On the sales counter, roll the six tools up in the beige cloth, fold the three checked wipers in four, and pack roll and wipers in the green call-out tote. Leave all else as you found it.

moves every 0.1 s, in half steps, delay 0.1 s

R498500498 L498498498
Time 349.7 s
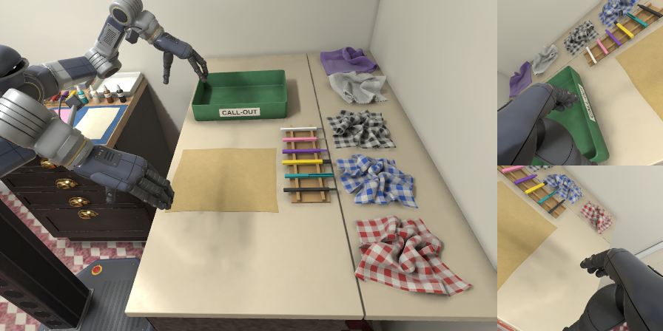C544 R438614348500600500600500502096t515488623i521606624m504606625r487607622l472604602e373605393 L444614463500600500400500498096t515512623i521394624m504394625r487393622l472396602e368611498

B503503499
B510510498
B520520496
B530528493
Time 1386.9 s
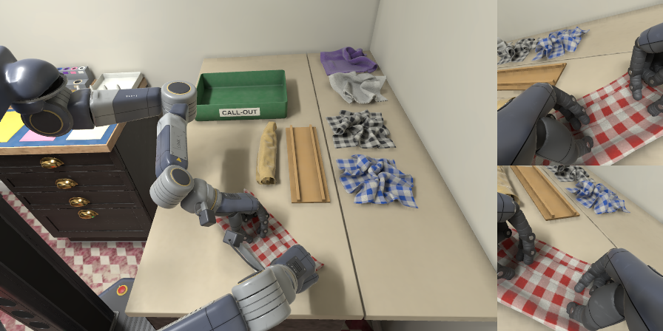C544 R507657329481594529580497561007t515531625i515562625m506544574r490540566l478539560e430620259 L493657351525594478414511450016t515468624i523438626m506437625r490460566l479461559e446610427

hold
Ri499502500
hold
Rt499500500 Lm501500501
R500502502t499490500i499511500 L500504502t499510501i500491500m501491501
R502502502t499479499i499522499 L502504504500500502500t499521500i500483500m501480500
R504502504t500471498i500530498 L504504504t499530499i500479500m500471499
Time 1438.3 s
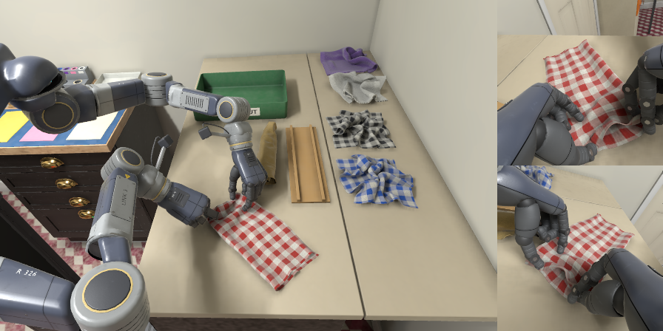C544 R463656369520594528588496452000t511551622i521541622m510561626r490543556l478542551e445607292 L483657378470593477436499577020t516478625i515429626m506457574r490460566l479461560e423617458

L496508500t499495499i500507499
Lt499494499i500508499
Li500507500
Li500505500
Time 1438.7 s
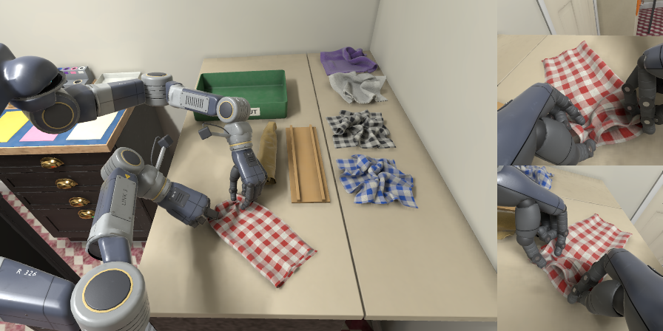C544 R463656369520594528588496452000t511551622i521541622m510561626r490543556l478542551e445607292 L483658378470593477436499577011t517472624i516437626m506457574r490460566l479461560e422617458

Lt498497500i500505500
L496508500t499497500i501507499
hold
Lt499496500i501506500
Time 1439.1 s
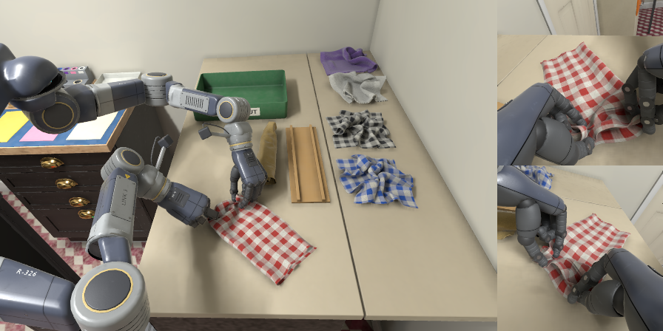C544 R463656369520594528588496452000t511551622i521541622m510561626r490543556l478542551e445607292 L483658378470593477436498577005t516470624i516443625m506457574r490460566l479461560e422617458

Li500505500
Lt498496500i500505500
Lt498495500i500507499
Lt498494500i501507498
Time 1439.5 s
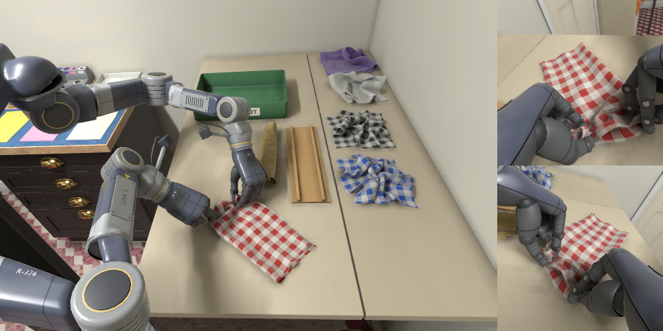C544 R463656369520594528588496452000t511551622i521541622m510561626r490543556l478542551e445607292 L483658378470593477436498577002t516469625i516446626m506457574r490460566l479461560e423617458

Lt499494499i501507498
Lt500479492i504521491m500500498r500500497l500500498
Lt502465484i507534481m500500497
Lt504460479i509539475m500500497l501500497
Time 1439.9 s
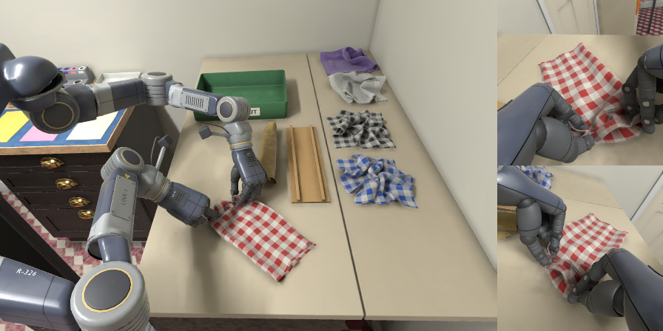C544 R463656369520594528588496452000t511551622i521541622m510561626r490543556l478542551e445607292 L483658378470593478436498577000t517467625i517449625m506457573r490460565l479461559e423617458

Lt503462480m500500497r500500497l501499497
Lm500500497
Lm500500497r500500497l500500498
Lt503462480m500500497r500500497l500500498
Lm500500497l500500498
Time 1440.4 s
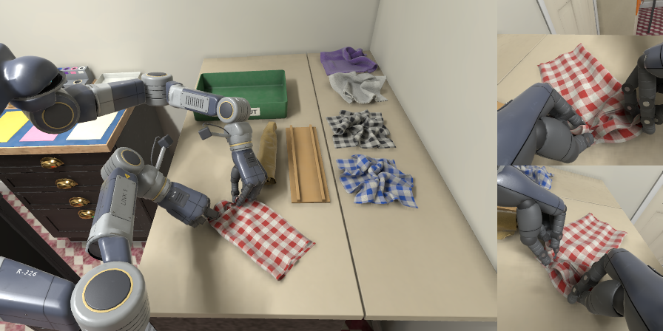C544 R463656369520594528588496452000t511551622i521541622m510561626r490543556l478542551e445607292 L483658378470593477436498577000t518465624i517450625m506456569r490460561l479460555e423617458

Lm500500497r500500497l500499498
L496508498m500500497l500499498
Lm500500497r499499498l500499498
Lm500499498l500499498
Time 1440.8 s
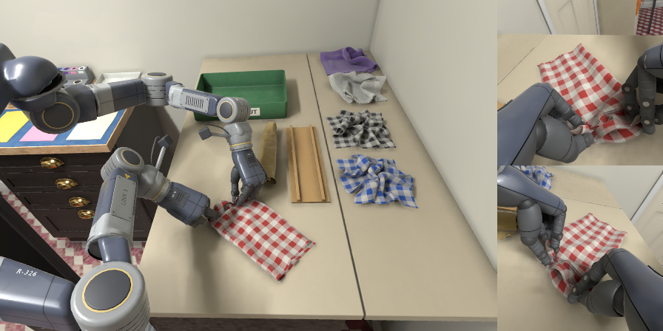C544 R463656369520594528588496452000t511551622i521541622m510561626r490543556l478542551e445607292 L483658377470593477436498577000t518465624i517450625m506456564r490460558l478459552e423617458

hold
Lm500499499r500499499
L496506500
Lr500498499
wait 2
R500498498
R500496498 L498502500
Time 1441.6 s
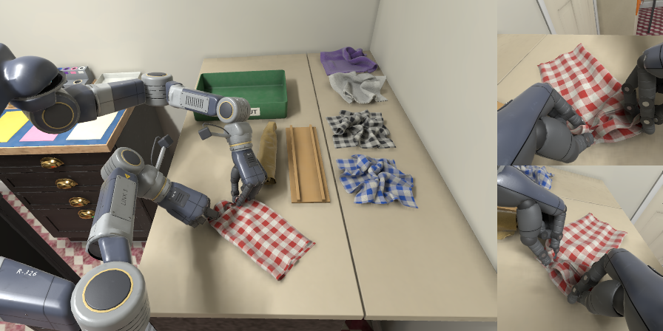C544 R463656369520594528588496452000t511551622i521541622m510561626r490543556l478542551e445607292 L483658377470593477436498577000t518465624i517450625m506455563r490457556l478458551e423617458

R500492498 L498498500
R500488498 L498492500
R500486496 L500484500
R500484494 L500478498
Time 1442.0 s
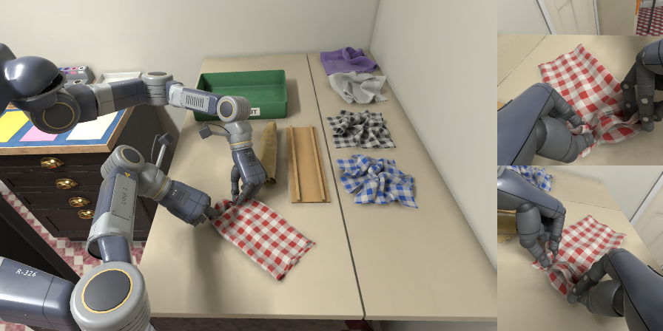C544 R464654369520594528588496452000t510551622i521541622m510561626r490543556l478542551e445606292 L483657378470593478436498577000t518465624i517450625m506455563r490457556l478458551e423617458

R502482494e502484492 L500478498
R502480494 L500480498
R502482496 L502480498
R502482496 L502478498
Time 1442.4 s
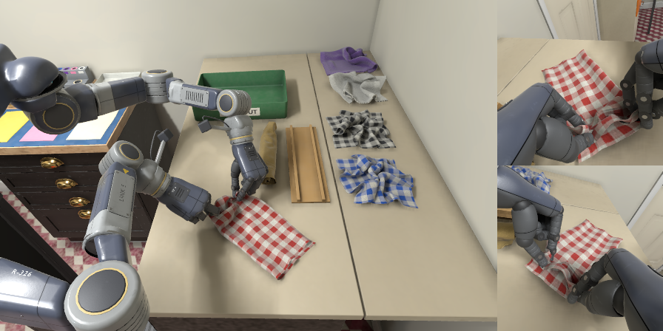C544 R465650368520594528588496452000t510551622i521541622m510561626r490543556l478542551e445603291 L484652378470593478436498577000t518465624i517450625m506455563r490457556l478458551e424615458

R500484496 L500482500
R500488496 L498486500
R500492498 L498490498
R498494498502500500500 L500492498
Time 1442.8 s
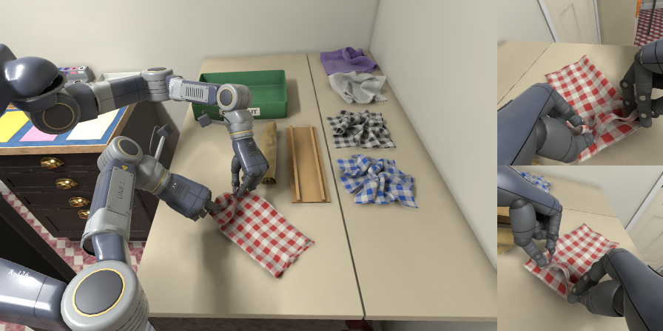C544 R465648367520594528588496452000t510551622i521541622m510561626r490543556l478542551e446602290 L484649378470593478436498577000t518465624i517450625m506455563r490457556l478458551e424613458

hold
hold
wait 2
R502496496 L498496498
R504492496 L502494498e506490496
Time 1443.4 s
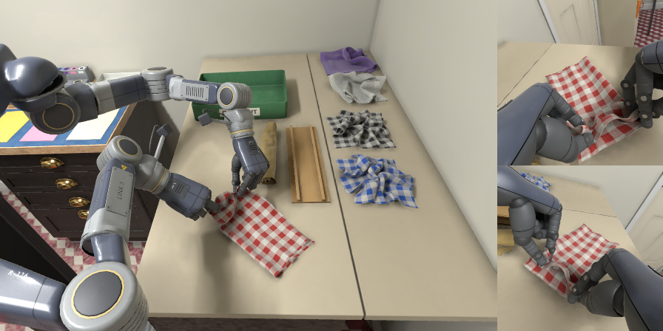C544 R465647367520594529588496452000t510551622i521541622m510561626r490543556l478542551e445602290 L485648378470593478436498577000t518465624i517450625m506455563r490457556l478458551e425613458

R508488494 L506490496
R512484490500502500500 L508488494
R516478489 L512484492
R518474489500502500500 L516480493502498498500
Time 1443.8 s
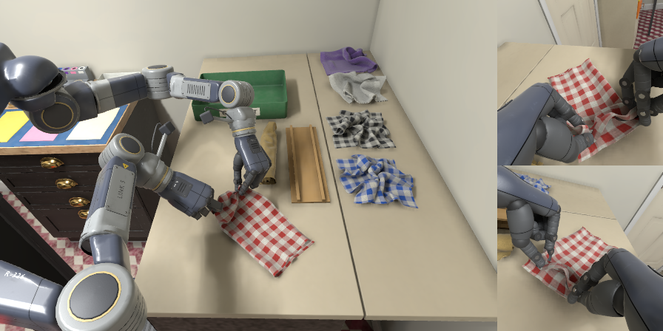C544 R467645366520594528587496452000t510551622i521541622m510561626r490543556l478542551e445601288 L486646377470593478436498577000t518465624i517450625m506455563r490457556l478458551e426611457

R519476487500502502500 L516480493
R521478485500504502500 L516480491
R521480481e497488482 L518482489
R519480479e497486478 L519482485502500498500
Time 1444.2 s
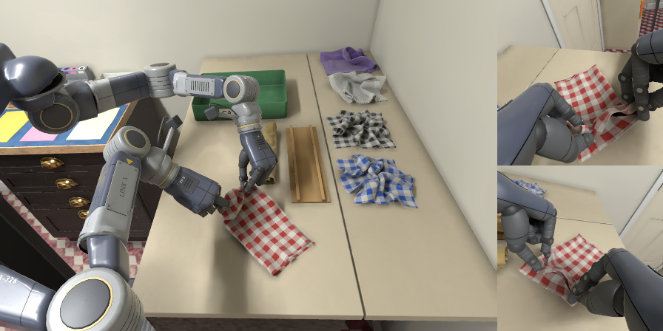C544 R473639363519594528586497450000t510551622i521541622m510561626r490543556l478542551e445598285 L491642376471593478436498577000t518465624i517450625m506455563r490457556l478458551e430607453

R519482479502500502500e497488478 L517484483
R521484479 L517486481502500500500e521484479
R521482477502502502500 L517484483502498500500
R519486477 L517486483502498500500
